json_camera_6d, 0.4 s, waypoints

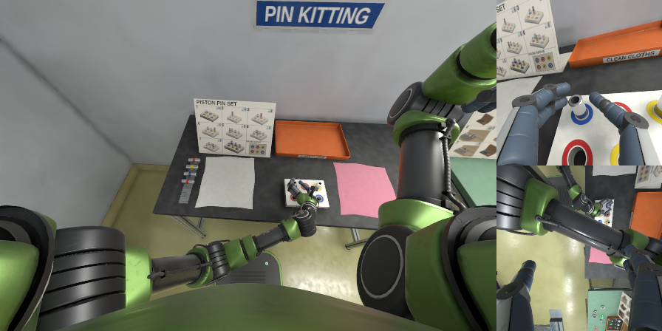R 342 -28 201, 0 54 84, 0 -84 54, 126, tips 0 -75 146, 12 74 147, -12 74 147. L 233 83 797, -16 -60 78, 94 14 30, 29, tips 0 23 145, 12 -22 147, -12 -24 147. Base. Head 0 57. Camera 1655, 0 -54 -84
{"right": {"position": [0.342, -0.028, 0.201], "rotation": [-1.000, 0.001, 0.000, -0.001, -0.842, 0.540], "gripper": 0.126, "thumb": [0.000, -0.075, 0.146], "index": [0.012, 0.074, 0.147], "middle": [-0.012, 0.074, 0.147]}, "left": {"position": [0.233, 0.083, 0.797], "rotation": [0.294, -0.788, -0.542, 0.942, 0.143, 0.302], "gripper": 0.029, "thumb": [0.000, 0.023, 0.145], "index": [0.012, -0.022, 0.147], "middle": [-0.012, -0.024, 0.147]}, "base": [0.000, 0.000, 0.000], "head": [-0.001, 1.000]}

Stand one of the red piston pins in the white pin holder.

{"right": {"position": [0.342, -0.028, 0.201], "rotation": [-1.000, 0.001, 0.001, -0.001, -0.842, 0.539], "gripper": 0.126, "thumb": [0.000, -0.075, 0.146], "index": [0.012, 0.074, 0.147], "middle": [-0.012, 0.074, 0.147]}, "left": {"position": [0.179, 0.047, 0.789], "rotation": [0.169, -0.888, -0.428, 0.942, 0.018, 0.336], "gripper": 0.030, "thumb": [0.000, 0.024, 0.145], "index": [0.012, -0.023, 0.147], "middle": [-0.012, -0.023, 0.147]}, "base": [0.000, 0.000, 0.000], "head": [-0.001, 1.000]}
